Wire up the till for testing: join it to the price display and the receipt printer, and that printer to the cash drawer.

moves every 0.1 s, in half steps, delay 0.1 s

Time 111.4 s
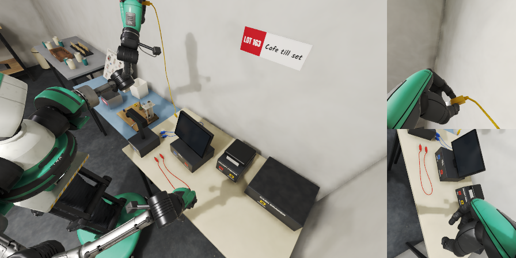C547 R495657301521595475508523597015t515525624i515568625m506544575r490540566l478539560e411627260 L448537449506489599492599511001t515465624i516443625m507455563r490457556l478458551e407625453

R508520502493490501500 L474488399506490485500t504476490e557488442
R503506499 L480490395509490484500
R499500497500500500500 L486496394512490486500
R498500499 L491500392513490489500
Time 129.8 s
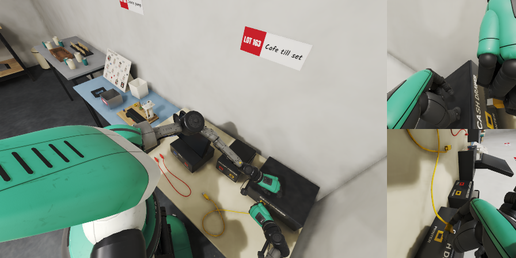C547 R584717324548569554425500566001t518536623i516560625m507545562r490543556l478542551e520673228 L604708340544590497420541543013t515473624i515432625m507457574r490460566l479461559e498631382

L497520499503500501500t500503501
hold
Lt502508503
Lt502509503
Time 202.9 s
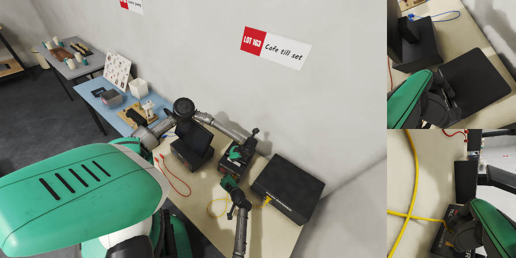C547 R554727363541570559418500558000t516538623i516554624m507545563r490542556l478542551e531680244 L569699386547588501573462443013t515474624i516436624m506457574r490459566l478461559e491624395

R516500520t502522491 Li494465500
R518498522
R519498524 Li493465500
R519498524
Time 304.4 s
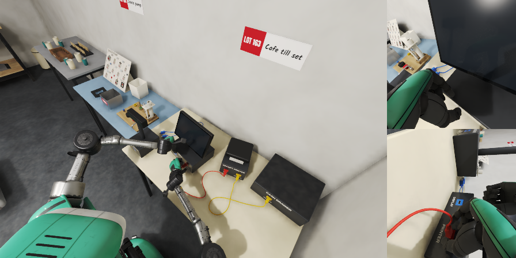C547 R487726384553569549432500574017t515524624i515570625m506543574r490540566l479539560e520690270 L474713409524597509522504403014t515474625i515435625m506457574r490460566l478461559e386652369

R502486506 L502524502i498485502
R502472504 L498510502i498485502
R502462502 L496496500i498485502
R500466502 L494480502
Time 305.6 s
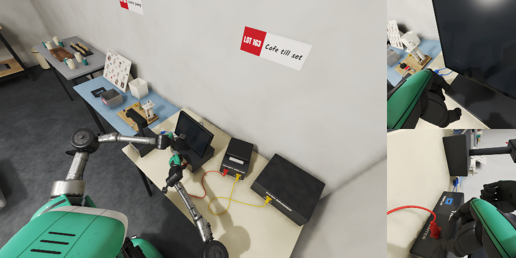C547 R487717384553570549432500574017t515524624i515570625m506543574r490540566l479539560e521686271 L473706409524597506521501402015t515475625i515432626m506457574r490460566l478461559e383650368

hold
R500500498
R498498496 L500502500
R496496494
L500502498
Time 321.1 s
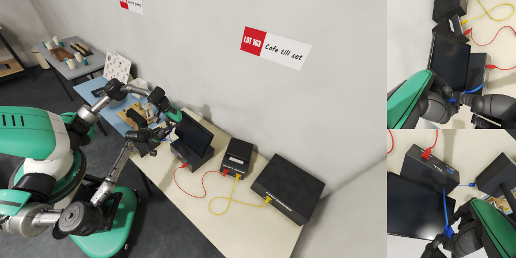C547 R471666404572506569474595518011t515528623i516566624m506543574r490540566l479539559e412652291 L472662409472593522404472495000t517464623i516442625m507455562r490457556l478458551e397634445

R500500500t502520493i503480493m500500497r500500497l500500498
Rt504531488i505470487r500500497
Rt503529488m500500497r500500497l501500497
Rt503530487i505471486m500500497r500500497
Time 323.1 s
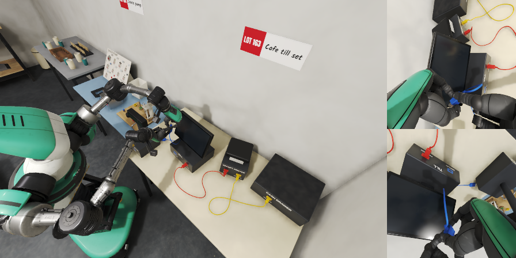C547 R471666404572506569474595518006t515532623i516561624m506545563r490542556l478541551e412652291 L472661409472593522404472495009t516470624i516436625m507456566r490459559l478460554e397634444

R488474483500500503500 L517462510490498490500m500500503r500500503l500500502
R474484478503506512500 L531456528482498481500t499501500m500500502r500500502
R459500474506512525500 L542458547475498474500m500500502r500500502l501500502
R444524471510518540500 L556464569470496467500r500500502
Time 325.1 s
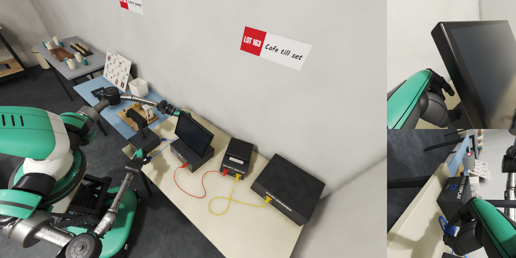C547 R435721392545578543431500572006t515532623i516561624m506545563r490542556l478541551e410681274 L495703446545577455411541481015t515474624i515433625m507457574r490460566l478461559e369670477

R580492510e512502541
R573486522e515492551
R566482532
R555480533
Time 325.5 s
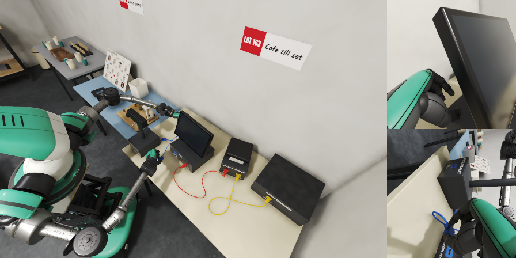C547 R453721393545578544431499572006t515532623i516561624m506545563r490542556l478541551e412683282 L494705445546575453412542480015t515474624i515433625m507457574r490460566l478461559e368671477

R543478532
R528482526
R517488518
R508494509500502500500
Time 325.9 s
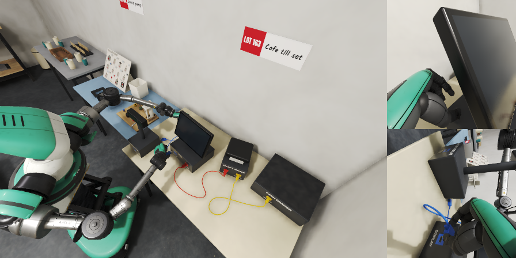C547 R462717400545578544431500572006t515532623i516561624m506545563r490542556l478541551e413682294 L494705446546575453411542480015t515474624i515433625m507457574r490460566l478461559e368671477

hold
hold
hold
R500506500499500502500 L498504499
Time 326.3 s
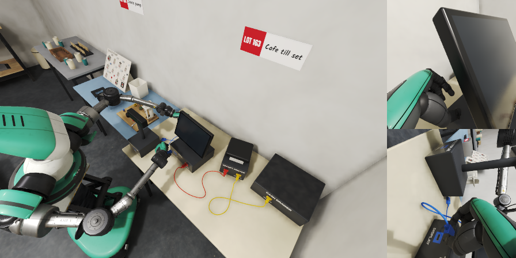C547 R463716401545578543431500572006t515532623i516561624m506545563r490542556l478541551e414681296 L494705445546575453411542480015t515474624i515433625m507457574r490460566l478461559e368671477

R503516502498500503500 L498508499
R504528505494498508500 L500514500
R506536505490498510500 L500516500
R507536508491498508500 L500514500
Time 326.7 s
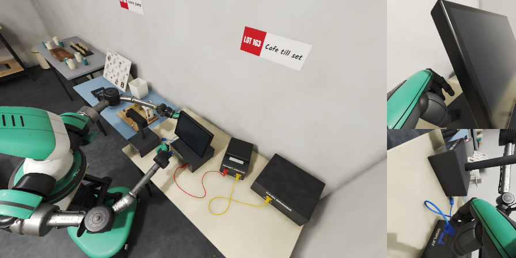C547 R464719402542580542431499572006t515532623i516561624m506545563r490542556l478541551e413682299 L494707445546575453411542481015t515474624i515433625m507457574r490460566l478461559e368671477

R507530508495500506500e497496530 L500510500
R505520506498500503500e500490520
R505508504e502490511
R502504501
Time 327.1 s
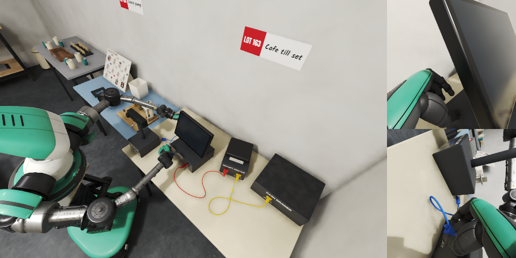C547 R465726403538584538430499572006t515532623i516561624m506545563r490542556l478541551e413682305 L494709445546575453412542481015t515474624i515433625m507457574r490460566l478461559e368672477

hold
hold
hold
R500498500 L505502494
R500496500 L511504488
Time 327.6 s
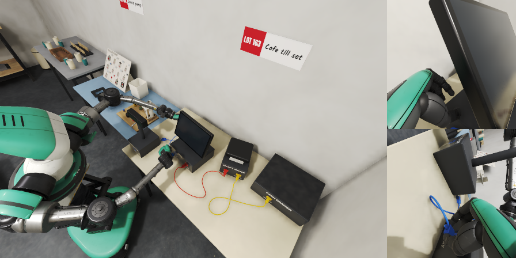C547 R465726403538584538430499572006t515532623i516561624m506545563r490542556l478541551e413681306 L494709445546575453411542481015t515474624i515433625m507457574r490460566l478461559e368672477

L518506483
L518510483
L511516488
L504522495
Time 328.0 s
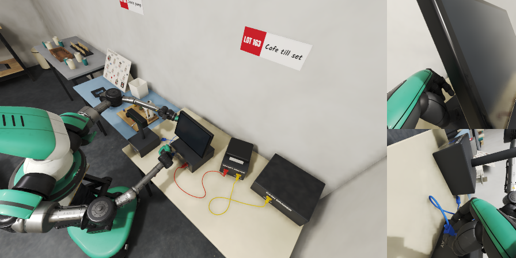C547 R466726403538584538430499572006t515532623i516561624m506545563r490542556l478541551e413681306 L497711442546575453411542480014t515474624i515433625m507457574r490460566l478461559e372672476

L500526500
R503502500 L501528498
Lt497506501
L505524496
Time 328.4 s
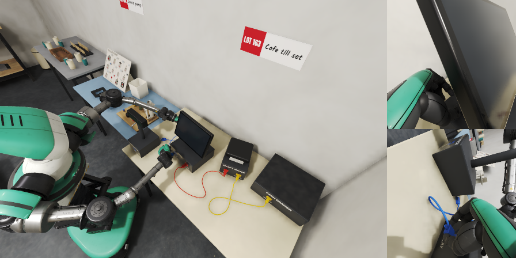C547 R465726403538584538430499572006t515532623i516561624m506545563r490542556l478541551e413681306 L497712442547575453412543480010t518469623i515433625m507457574r490460566l478461559e372672475

Lt495509502
Lt494510502
Lt494511502
Lt493512502
R507502500t503531486i505472487m500501499r500502500l500501500 Lt493513503
R509504502 Lt492514503
Lt492514503
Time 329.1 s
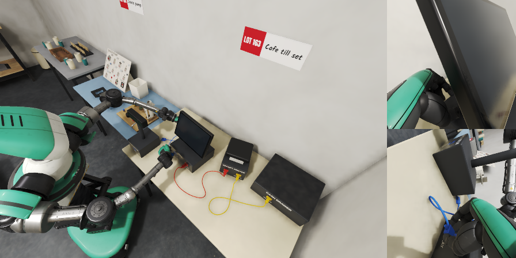C547 R465726403538584538430499572006t515532623i516561624m506545563r490542556l478541551e413681306 L497712442547575453412543480010t517470623i515433625m507457574r490460566l478461559e373672475

Lt492515502
hold
Lt492516501
Lt491517501
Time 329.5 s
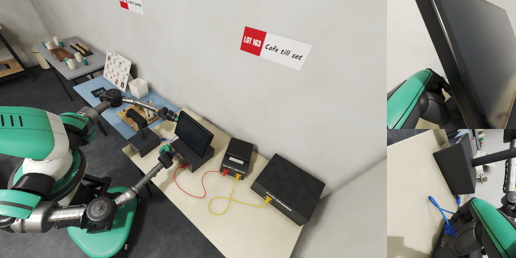C547 R466726403538584538430499572006t514532623i516562624m506545562r490543556l478542551e413681307 L497711442547575453412543480011t516470624i515433625m507457574r490460566l478461559e373672475

R506504499502504504500
R506504499504508505500 Lt491518501
R506504499506508505500 Lt491518501
R506504499505506504500 Lt491519501
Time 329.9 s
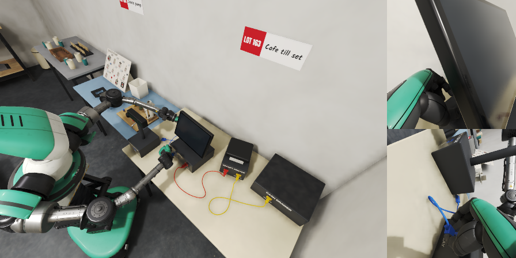C547 R466726403538584538432497573006t514533623i516562624m506545562r490543556l478542551e413682306 L497711442547575453412543480012t516471624i515433625m507457574r490460566l478461559e373672475

R504504501503504502500
Rt506530487 Lt491519501
Lt491520501
hold
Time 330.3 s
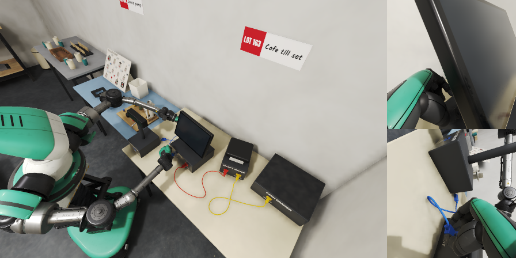C547 R466726403538584539435494576006t514532623i516562624m506545562r490543556l478542551e413683304 L497711442547574453412543480012t516472624i515433625m507457574r490460566l478461559e373672475

Lt490521501
hold
Lt490522500
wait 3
Lt490522501
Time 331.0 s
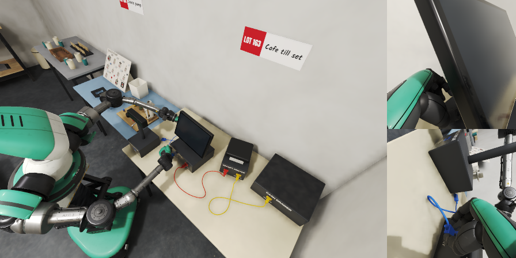C547 R466726403538584540435494576006t514533623i516562624m506545562r490543556l478542551e413683304 L498711442547574453412543480013t515473624i515433625m507457574r490460566l478461559e373672475

R503500502t506531486i505470486 L501532498
R502500504 L501534498
R504500505
R507502508 L501536498
R510502507 L501536498
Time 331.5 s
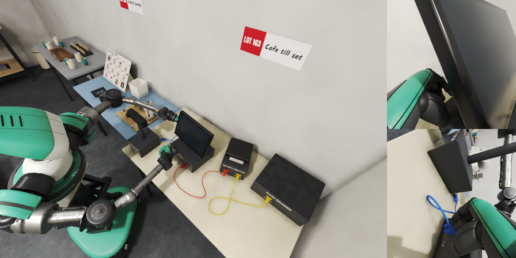C547 R466726403538584539435494576006t516532623i516562624m506545562r490543556l478542551e413683304 L498711442548574453412543480013t515473624i515433625m507457574r490460566l478461559e373672475

R510504507
hold
hold
hold
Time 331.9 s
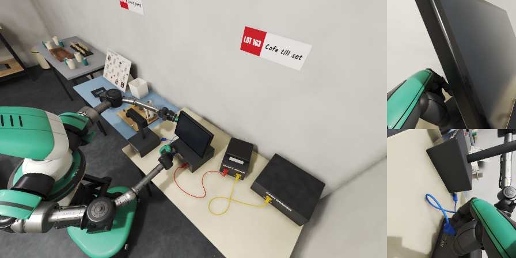C547 R466726404538584540435494575006t517533623i516562625m506545562r490543556l478542551e413683306 L498711442548574453412543480013t516473624i515433625m507457574r490460566l478461559e373673475

R507504500497496498500
R507504500495490496500
R507502500494486495500 Lt489523500
R509502502494486495500
Rt502530486i506469485
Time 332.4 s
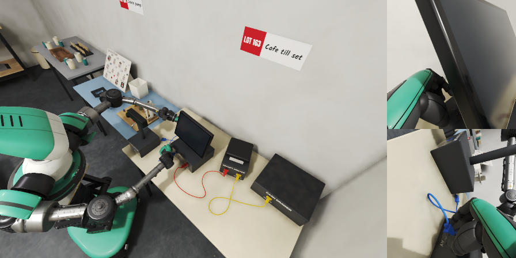C547 R467726404537584540430497571006t517533623i516562625m506545562r490543556l478542551e412682309 L498711442548574453412543480013t516473624i515433625m507457574r490460566l478461559e373673475

R509504504497496500500
hold
L501536498
hold
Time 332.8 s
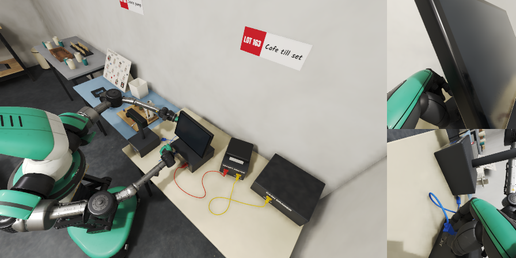C547 R467726404536584539427500568006t518533623i516562625m506545562r490543556l478542551e412681312 L498711442548574453412543480013t515473624i515433625m507457574r490460566l478461559e373673475

Rt500530486
hold
R509506502498502499500 L500536497
R509506502495502496500 L496536495
R515504506 L496538492
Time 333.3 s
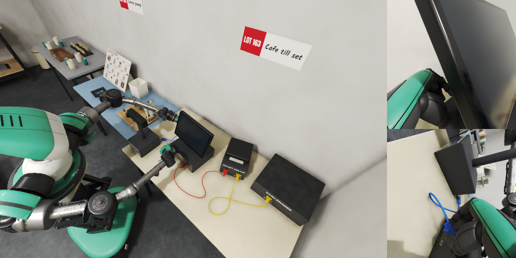C547 R467726404537584539427500568006t518533623i516562625m506545562r490543556l478542551e412681312 L497711442548574453412544480013t515472623i515433625m507457574r490460566l478461559e373672475

R522502511 L495538494t490525501
R523502512
R522504511t499529486i506468484 Lt493529502
R517506508
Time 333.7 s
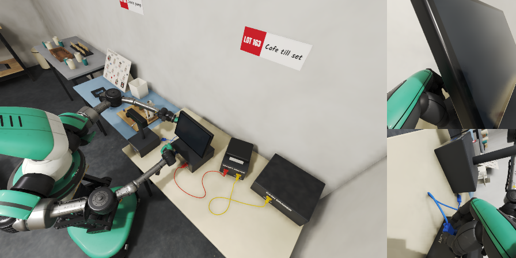C547 R469725405538585538427502568005t518533623i516562625m506545562r490543556l478542551e411680317 L497711441548574453412544480009t513469622i515433625m507457574r490460566l478461559e372672475

Lt494531502
Lt495532501
Rt498528487 Lt495533501
Rt501529487i506468485 L501536498t496534501
Lt496535501
hold
